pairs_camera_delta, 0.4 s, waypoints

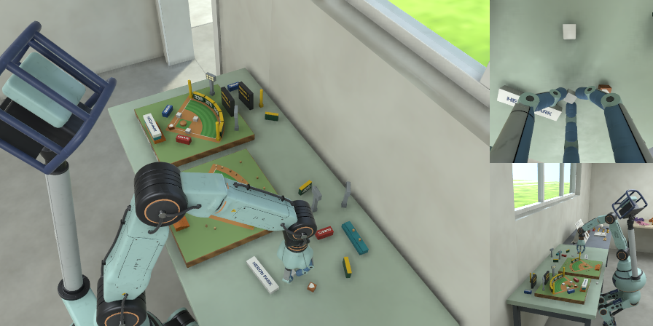R 134 307 1233, 2 68 73, 53 62 -58, 17, tips 0 -17 146, 14 8 146, -14 8 147. Base. Camera 1154, -1 -68 -74

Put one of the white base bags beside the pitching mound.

position x=-45 y=-84 z=-32 rotation rx=+0.0 ry=-5.1 rz=-5.8 grip=-15 thumb thumb_x=+0 thumb_y=+4 thumb_z=-2 index index_x=-7 index_y=-3 index_z=-4 middle middle_x=+7 middle_y=-3 middle_z=-3 | base forward=+0 left=+0 turn_left=+0.0
